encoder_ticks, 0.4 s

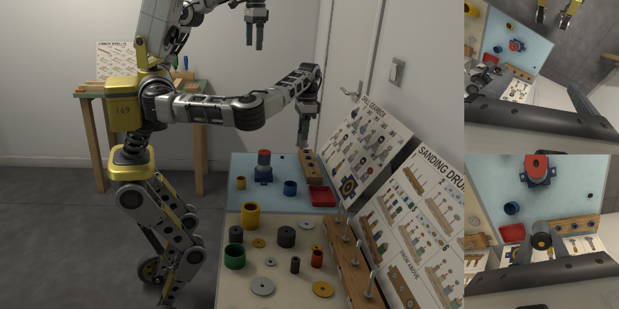R joints 93 42 -79 78 89 -103 47, 524 -255 180, 1 0 -100, 19 98 0, 35. L joints 151 -17 -138 38 -9 110 -139, 401 -47 452, 0 0 -100, 0 100 0, 110. Torso joints 372. Base. Camera 38 -1248 613, 21 88 -43, 97 -23 0
3108,2522,1148,2935,3063,876,2586,35,3764,1859,478,2476,1950,3298,468,110,372,0,0,2048

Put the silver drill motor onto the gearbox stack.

3089,2619,1165,3219,3120,874,2690,25,3774,1868,480,2512,1951,3273,470,110,379,0,0,2048
